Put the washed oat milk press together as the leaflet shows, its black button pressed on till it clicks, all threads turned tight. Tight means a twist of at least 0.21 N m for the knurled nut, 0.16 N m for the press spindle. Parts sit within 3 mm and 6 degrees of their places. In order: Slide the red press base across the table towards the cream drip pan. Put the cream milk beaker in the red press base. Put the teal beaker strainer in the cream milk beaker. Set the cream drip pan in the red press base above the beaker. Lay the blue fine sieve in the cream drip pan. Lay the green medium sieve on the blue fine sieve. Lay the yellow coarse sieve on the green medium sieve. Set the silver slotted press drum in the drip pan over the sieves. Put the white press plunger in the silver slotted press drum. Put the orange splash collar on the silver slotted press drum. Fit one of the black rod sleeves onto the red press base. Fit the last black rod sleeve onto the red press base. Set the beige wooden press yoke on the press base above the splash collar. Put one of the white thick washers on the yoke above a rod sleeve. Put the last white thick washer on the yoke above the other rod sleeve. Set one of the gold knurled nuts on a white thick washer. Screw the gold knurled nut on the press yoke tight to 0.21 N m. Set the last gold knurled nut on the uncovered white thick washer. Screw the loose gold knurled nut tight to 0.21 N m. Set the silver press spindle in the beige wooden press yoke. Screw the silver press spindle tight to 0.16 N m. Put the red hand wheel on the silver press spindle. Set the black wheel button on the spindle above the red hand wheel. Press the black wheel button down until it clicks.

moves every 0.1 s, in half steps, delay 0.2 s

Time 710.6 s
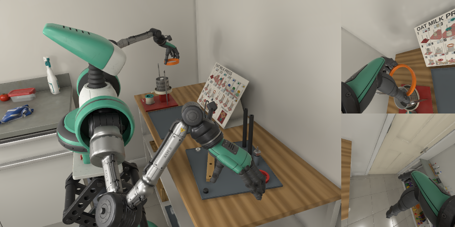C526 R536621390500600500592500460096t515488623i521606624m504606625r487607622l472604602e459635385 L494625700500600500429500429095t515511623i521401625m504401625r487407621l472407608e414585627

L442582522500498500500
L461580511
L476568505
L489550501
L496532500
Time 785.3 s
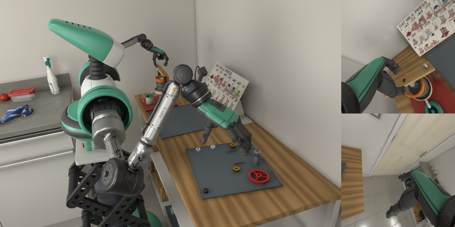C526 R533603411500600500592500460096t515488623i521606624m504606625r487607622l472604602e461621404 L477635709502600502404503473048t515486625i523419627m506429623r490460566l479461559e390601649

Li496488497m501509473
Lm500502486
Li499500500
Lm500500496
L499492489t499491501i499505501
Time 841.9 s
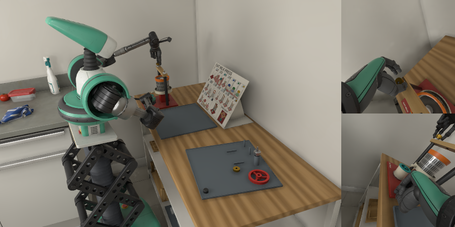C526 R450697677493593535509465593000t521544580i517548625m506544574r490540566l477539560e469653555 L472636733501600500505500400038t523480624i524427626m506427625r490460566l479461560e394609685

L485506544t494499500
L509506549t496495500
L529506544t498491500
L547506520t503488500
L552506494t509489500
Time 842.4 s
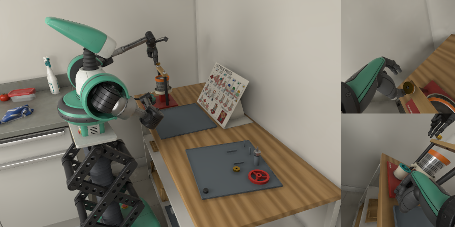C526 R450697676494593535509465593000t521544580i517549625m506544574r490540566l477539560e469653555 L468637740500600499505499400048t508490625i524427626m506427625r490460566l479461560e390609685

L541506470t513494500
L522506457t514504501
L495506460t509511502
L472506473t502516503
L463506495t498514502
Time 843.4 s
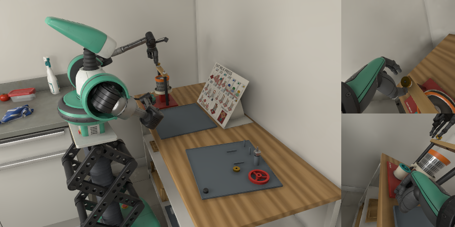C526 R450697676494593535509465593000t521544580i517549625m506544574r490540566l477539560e469653555 L467637736501600500505500400048t517490625i524427626m506427625r490460566l479461560e389609686

L547506520t503488500
L552506494t509490500
L541506470t513495500
L522506457t513504501
L493508461t508511502
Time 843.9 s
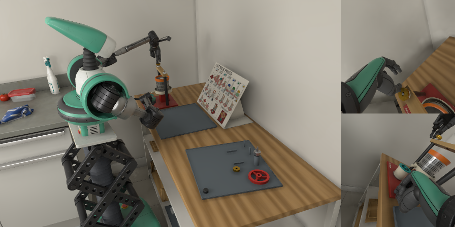C526 R450697677494593535509465593000t521544580i517548625m506544574r490540566l477539560e469653555 L473636740500600500505500400028t509470622i524427626m506427625r490460566l479461560e396608684

L472506473t502515503
L463506495t498514502
L462506513t493510501
L469506534t492504500
L479506545t493499500
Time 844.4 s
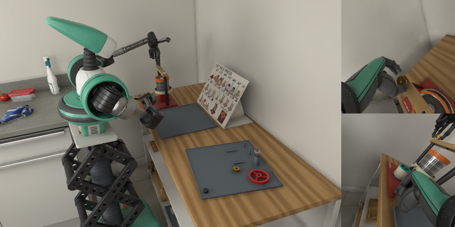C526 R450697677493593535509465593000t521544580i517549625m506544574r490540566l477539560e469653555 L470637733501600500505500400042t523484625i524427626m506427625r490460566l479461560e392609685

L484506538t495495500
L485506520t498491500
L493506485t500494500
L505504458t501496500
L528504456
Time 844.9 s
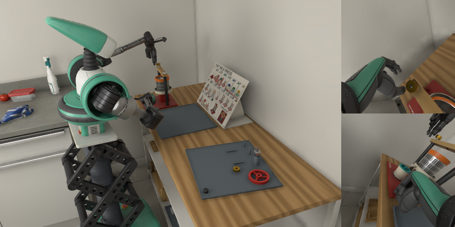C526 R450697677493593535509465593000t521544580i517548625m506544574r490540566l477539560e469653555 L464637739501600500505500400041t513483625i524427626m506427625r490460566l479461560e387609686

L548504471t501499500e536496497
L543506489
hold
hold
hold
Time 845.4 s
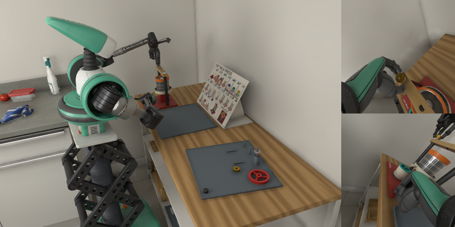C526 R450697677493593535509465593000t521544580i517548625m506544574r490540566l477539560e469653555 L472637730500600500505500400038t515480625i524427626m506427625r490460566l479461560e391609685

hold
hold
L504508509
L503510512
hold
L502506508
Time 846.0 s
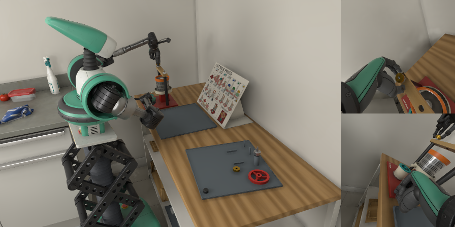C526 R450697677493593535509465593000t521544580i517549625m506544574r490540566l477539560e469653555 L472637730501600500505500400038t515480625i524427626m506427625r490460566l479461560e391609685

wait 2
L502504514
L499504522499500503500
L486504526
L473506528
L474506539
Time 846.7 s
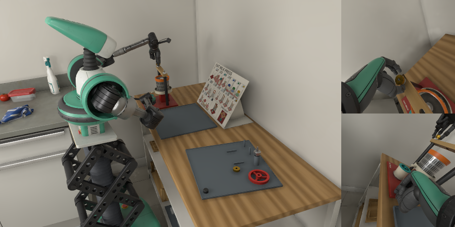C526 R450697677493593535509465593000t521544580i517549625m506544574r490540566l477539560e469653555 L472637732500600500505500400039t515480625i524427626m506427625r490460566l479461560e392609685

L485506549t500494499
L510506550t501491499
L534506544t504489499
L548506518t506491500
L550508490t508495500
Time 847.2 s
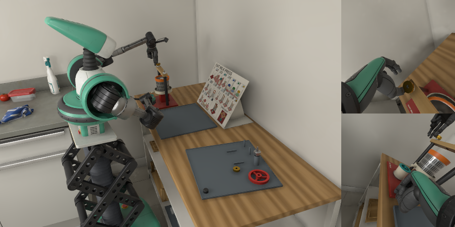C526 R450697676494593535509465593000t521544580i517549625m506544574r490540566l477539560e469653555 L467637740499600499505500400042t510484624i524427626m506427625r490460566l479461560e391609685

L534508469t507501501
L511508462t505506501
L486506469t501507501
L470504483t499507501
L461504501t497506500
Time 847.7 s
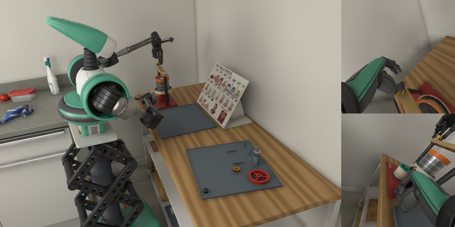C526 R450697677493593535509465593000t521544580i517548625m506544574r490540566l477539560e469653555 L476638736499600500505500400032t519473624i524427626m506427625r490460566l479461560e398609684

L457504511t493504500
L463504510t492500500
L478504506500500500500t492496500
L515506493t497497500e506496499
L542506485t500498500e534492497
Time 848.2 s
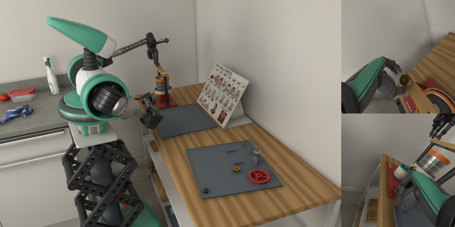C526 R450697677493593535509465593000t521544580i517549625m506544574r490540566l477539560e469653555 L467638733500600500505500400042t517483625i524427626m506427625r490460566l479461560e388610686

L539504489e531496497
hold
hold
hold
hold
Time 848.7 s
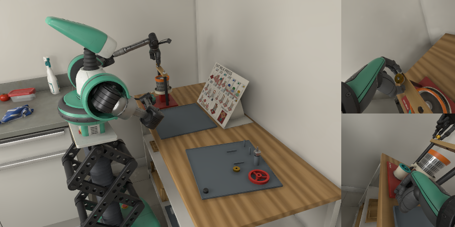C526 R450697677493593535509465593000t521544580i517549625m506544574r490540566l477539560e469653555 L472638730500600500505500400039t514480625i524427626m506427625r490460566l479461560e392609685

L501506506t501496500i499505500m500503500
L498508505t501491500i499510500m500509500
Lt500493500i500504500m500506500
Lt501490498i500506499m500505499r500500499l500499499
Lt501481494i499510496m500508496r500500497l501500497
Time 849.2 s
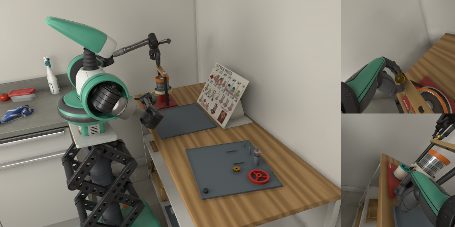C526 R450697677493593535509465593000t521544580i517549625m506544574r490540566l477539560e469653555 L471638730500600500505500400028t515475625i524433626m506432626r490460566l479461560e391609685

Lt502480493
L501504506t501480494i498511497m500508497r500500497l501499497
Lt502479493i498511497m499509497r500500497l501500497
Lt502478492i498513496m499510496
Lt502476492i498514496m500511496r500500497l500500498
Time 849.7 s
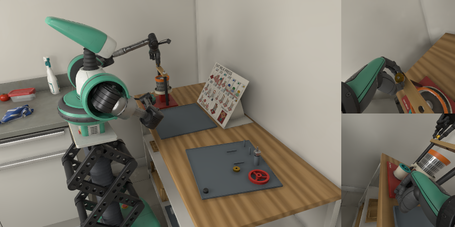C526 R450697677493593535509465593000t521544580i517549625m506544574r490540566l477539560e469653555 L471638730500600500505500400022t516471624i524434625m506434624r490460563l479460557e391609685

Lm500511496r500500497l500500498
Lt502475491i498515496l500500498
Lr499499497l500499498
L501502506
hold
Lr500499499l500499499
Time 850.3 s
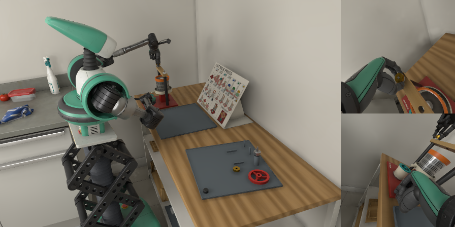C526 R450697677493593535509465593000t521544580i517549625m506544574r490540566l477539560e469653555 L471638730500600500505500400021t516471624i524435626m506435624r491460558l479460553e391609685

Lt502473490i497515495m500511496
Lt502470488i497517494m500513495r500499499l500499499
L499502507497512499500t502468487i497518493m500514494r500498499
L499502507497534499500
L499502507500552500500
L499502507500560500500i497517494
L499502507500560500500
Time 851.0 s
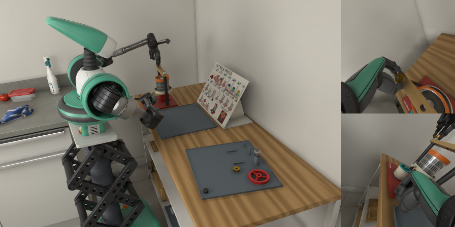C526 R450697677493593535509465593000t521544580i517548625m506544574r490540566l477539560e469653555 L471638730500600500495500400021t515471624i524436625m506436625r490457556l478458551e388609686

L499502507499560498500
L499500507499560498500
L499500507499560498500
L499500507499560498500
L499500507499560498500
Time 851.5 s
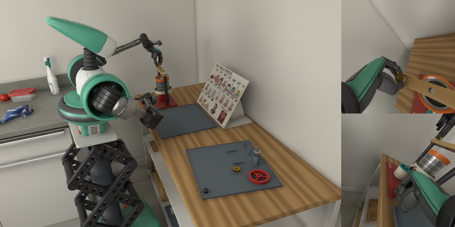C526 R450697677493593535509465593000t521544580i517548625m506544574r490540566l477539560e469653555 L471638730500600500446500416021t516471624i525435625m506436625r490457556l478458551e378609686

L501500506499556498500
L501500506499548498500
L500500504500542500500
L500500504500538500500
L500500504499538498500
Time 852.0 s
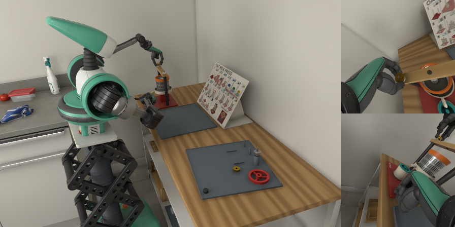C526 R450697677493593535509465593000t521544580i517548625m506544574r490540566l477539560e469653555 L471638730500600500413500451021t517471624i525435626m506436625r490457556l478458551e375610686

L500500504499538498500t499469487i496519493e514496502
L500500504499538498500
L500500504500538500500
L500502504498534501500
L501502502498526501500
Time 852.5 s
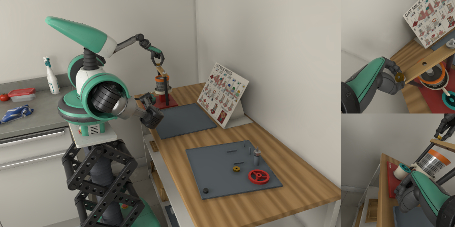C526 R450697677493593535509465593000t521544580i517548625m506544574r490540566l477539560e469653555 L471638731500600500402500481021t519471624i523433626m506436625r490457556l478458551e378610686

L500502500497518499500t499471488i499522493m500512495
L500500500499514498500
L500502500500514500500
Ri498515503 L501502497498514501500
L501502497498516501500
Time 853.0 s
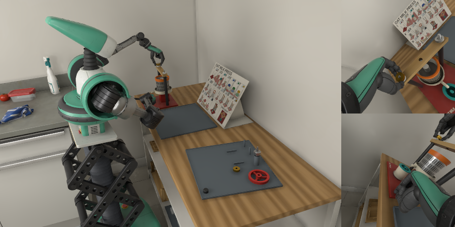C526 R450697677493593535509465593000t521544580i517548625m506544574r490540566l477539560e469653555 L471638731500600500400500500020t516469624i523432626m506437624r490457556l478458551e382610686

L500502500498516501500
Ri498515503 L499502498498516501500
R503528501 L499502503500496500500
hold
L499502503
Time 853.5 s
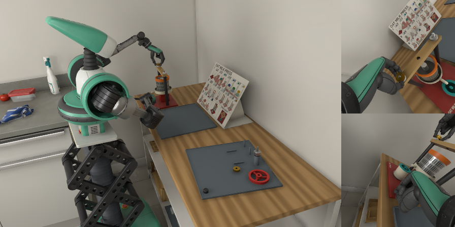C526 R450697677493593535509465593000t521544580i517548624m506544574r490540566l477539560e469653555 L471638731500600500401500511020t516469624i524432626m506437625r490457556l478458551e385610686

Ri498515503
hold
R504522500 Lt499481493i498515495m500507497
R508502494e514492496 Lt500495499i499504499m500502499
R519480480495504498500e529490482 Lt500501500i500499500m500499500
R537460452496512500500e542498457 Lt500502500i500499500m500499500
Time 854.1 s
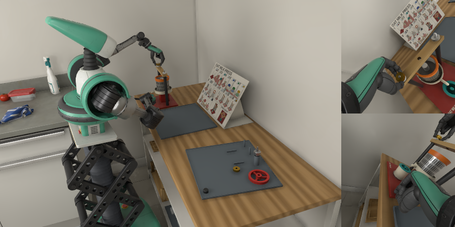C526 R450697677493593535509466593000t521544580i517549625m506544574r490540566l477539560e469653555 L471638732500600501400500507020t516469624i525433626m506437625r490457556l478458551e384610686

R552450426496518500500i500497499e548504432 L501496497t499502500i500498500m500498500
R560454411495520498500i501492498e548504423 L503474488t499502500i500498500m500497500
R561456408495520498500i501491498e544500423 L509456472500502500500t499507500i499495499m500493500r500501502l500501501
R561460408494520501500e541496422 L522454442t499510500i499494499m500490500r500503503l501503503
R562460410494520501500 L531460415500502500500i499496499m500492500r500501505l501502505
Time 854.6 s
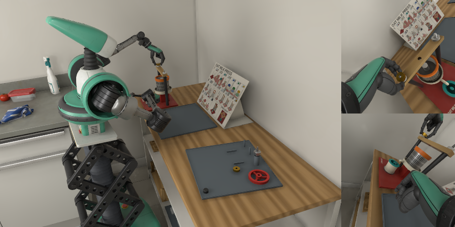C526 R460688663498595532519469593000t521544580i517552626m506544574r490540566l477539560e479652543 L471637731500600500400500507026t516473624i525429626m506434625r490457556l478458551e384610686

R562462410493520499500 L538468401t500505500r500501503l500501503
R562460410493520499500 L541474397500502500500t500501500r500500502l500500502
R564462409492520502500 L544482396r500499504l500500502
R564462409492520502500e527474424 L547486397498502501500r500500504
R564462409494520501500e524468423 L547492397498502501500e526496499
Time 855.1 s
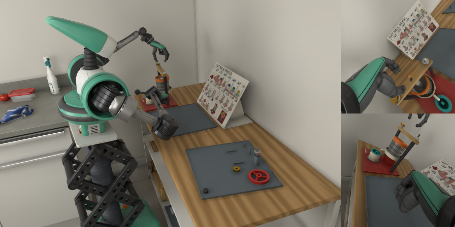C526 R476678640504596527536473589000t521544580i517548625m506544574r490540566l477539560e487651523 L479627711500600501400500509043t515482624i524424625m506425625r490459561l478461555e383609686

R564462409494520501500 L547496397l500500502
R564464409492520502500 L547504397500502500500r500501501
R564464409492520502500 L547512397r500501501
R564462409494520501500 L548518399498502501500r500501501l501500501
R564462409495520503500 L547522401l501500501
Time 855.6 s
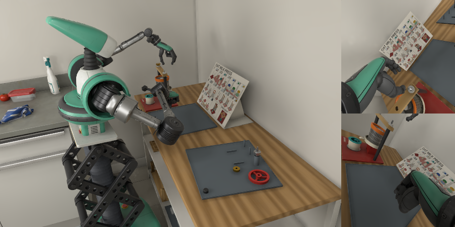C526 R492669616507597521551478583000t521544580i517548625m506544574r490540566l477539560e492644503 L491625684500600500401500510042t515482624i524424625m506425625r490459565l478461558e389609685

R563462407495520503500e495452423 L544524405500502500500e544504491
R561462408495520503500 L538524414
R559462409495520503500 L528516436499502498500
R557464408493520503500 L516512459
R556464406493520503500 L507506481
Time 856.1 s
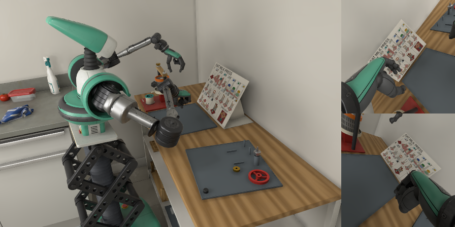C526 R508659593509598516566482573000t521544580i517548625m506544574r490540566l477539560e491634483 L502631659500600500401500512042t515482624i524424625m506425625r490460566l479461559e401610683

R553462405495520503500
R552462403495520503500 L498500501
R550460402495520503500
R547460401495520503500
R545460402495520503500
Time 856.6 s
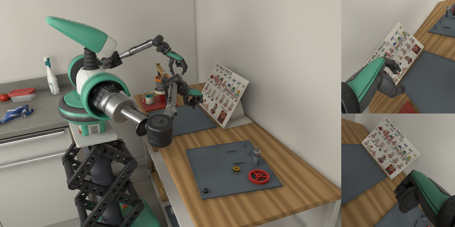C526 R523650568508599510578487561000t521544580i517548625m506544574r490540566l477539560e484621465 L505632654500600499401500513042t515482624i524424625m506425625r490460566l479461559e404611682

R542460401495520504500
R539460398495520504500
R535460398495520504500
R534458396495520504500
R534458396495520504500
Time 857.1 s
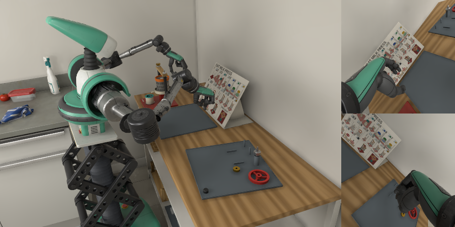C526 R534639542507600505588492547000t521544580i517548625m506544574r490540566l477539560e472608453 L504632654500600499401500513042t515482624i524424625m506425625r490460566l479461559e404611682

R532458397497520503500
R529458396497520503500e462478484
R527458397495520504500e467486486
R526460400495518504500 L500500500
R523466408495516504500
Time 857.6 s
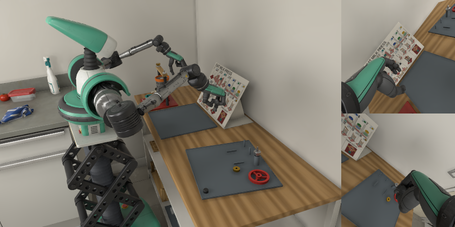C526 R542629515504600501595496530000t521544580i517548625m506544574r490540566l477539560e460598446 L504632654500600499401500513042t515482624i524424625m506425625r490460566l479461559e404611682

R517472428497512503500
R510482454
R505490478
R501496493499502498500
hold
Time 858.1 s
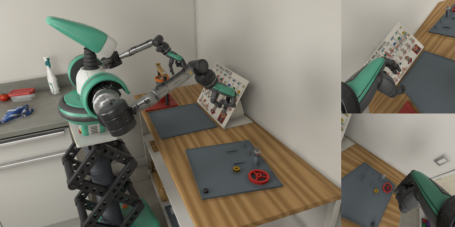C526 R547621495500600499598500519000t521544580i517548625m506544574r490540566l477539560e455595445 L504632654500600499401500513042t515482624i524424625m506425625r490460566l479461559e404611682

hold
hold
hold
L499498498
L500496496
L499496494
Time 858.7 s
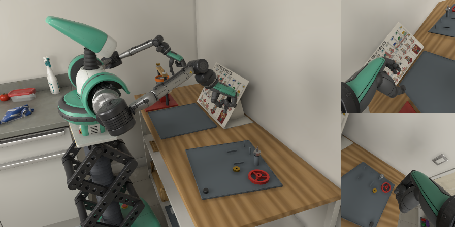C526 R547620494501600498598499518000t521544580i517548625m506544574r490540566l477539560e454595445 L504632654500600499401500513042t515482624i524424625m506425625r490460566l479461559e404611682

hold
hold
hold
B500499500
B499495500
R500500500 B498488500
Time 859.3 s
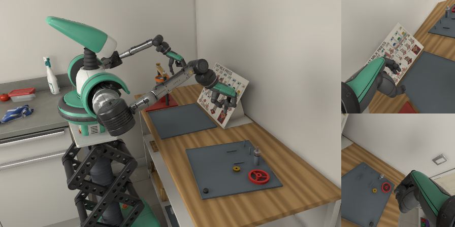C526 R547620494501600498598499518000t521544580i517548625m506544574r490540566l477539560e455595445 L504632653500600499401500513042t515482624i524424625m506425625r490460566l479461559e404611682

B497480500
B495473501
B494466501
B493460501
B493455500
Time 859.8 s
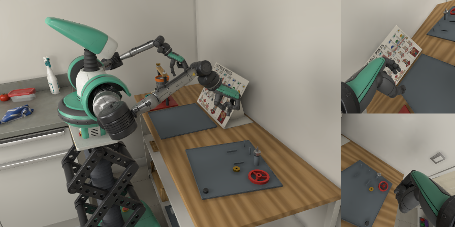C526 R550620486501600498598500518000t521544580i517548625m506544574r490540566l477539560e457595438 L507632645500600499401500512042t515482624i524424625m506425625r490460566l479461559e406611675

B492451501
B491448501
B490446501
B490446500
B491446501
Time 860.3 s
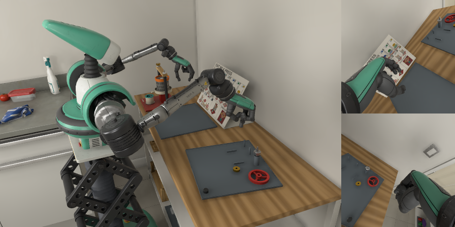C526 R557620462501600498598500518000t521544580i517548625m506544574r490540566l477539560e464595415 L514632621500600499401500512042t515482624i524424625m506425625r490460566l479461559e413611652

B491447501
B491450501
B492454500
B493458500
B494464501
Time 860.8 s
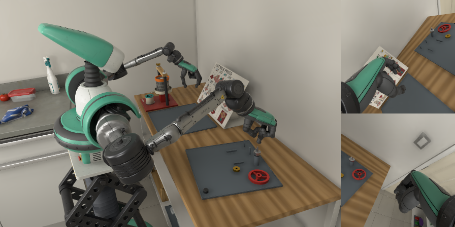C526 R565621435501600498598500519000t521544580i517548625m506544574r490540566l477539560e472595389 L521632594500600500401500512042t515482624i524424625m506425625r490460566l479461559e420611626

B495471501
B496478500
B497485500
B499493500
hold
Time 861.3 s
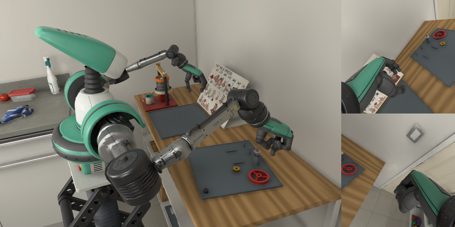C526 R570621420501600499598500519000t521544580i517548625m506544574r490540566l477539560e477595372 L526632579500600500401500512042t515482624i524424625m506425625r490460566l479461559e425611609

hold
hold
hold
hold
hold
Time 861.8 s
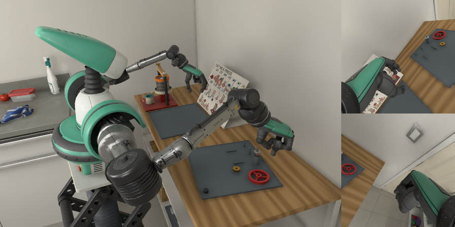C526 R570620420501600498598499519000t521544580i517548625m506544574r490540566l477539560e478595370 L526632579500600499401500512042t515482624i524424625m506425625r490460566l479461559e425611607

hold
hold
L509506481
L518516459
L531534433
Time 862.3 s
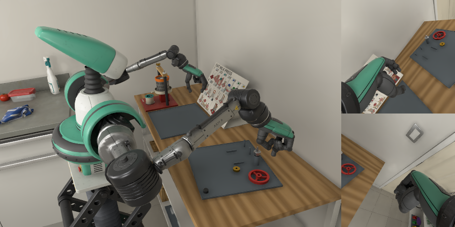C526 R570620420501600498598499519000t521544580i517548625m506544574r490540566l477539560e478595370 L526632578500600499401500512042t515482624i524424625m506425625r490460566l479461559e426611607

L537548419500502500500
L540556411
L539560412500502500500
L539560412e555518466
L539560414
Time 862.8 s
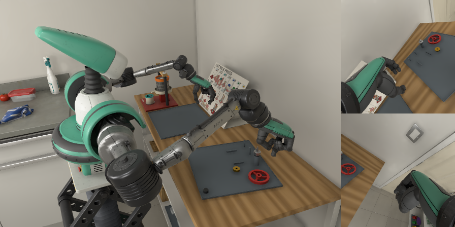C526 R570620420501600498598499519000t521544580i517548625m506544574r490540566l477539560e478595370 L534643560500600499401500513042t515482624i524424625m506425625r490460566l479461559e436615602

L539560414502502499500
L539560412
L539560412
L539562414499502498500
L538562414
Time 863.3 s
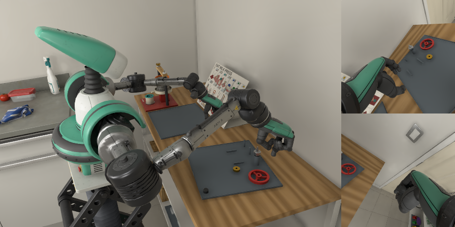C526 R570620420501600498598499519000t521544580i517548625m506544574r490540566l477539560e478595370 L544658537500600500401500514042t515482624i524424625m506425625r490460566l479461559e450621592

L538562414e547520434
L539562414500502500500e544516429
L540562415
L538560421
L534560429499502498500
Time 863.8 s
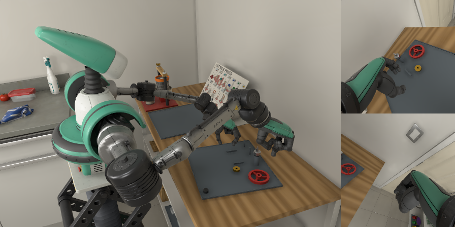C526 R570620420501600498598499519000t521544580i517548625m506544574r490540566l477539560e478595370 L555675515499600500401499516042t515482624i524424625m506425625r490460566l479461559e463627575

L525550449e521506444
L514536469e514492467
L507516490
L502504499
L501500502
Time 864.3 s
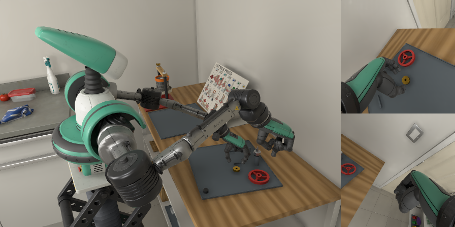C526 R570620420501600498598499519000t521544580i517548625m506544574r490540566l477539560e478595370 L561687500500600500402500518042t515482624i524424625m506425625r490460566l479461559e470629558

hold
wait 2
L500516500
L500534500502500499500
L500542500
L500540500
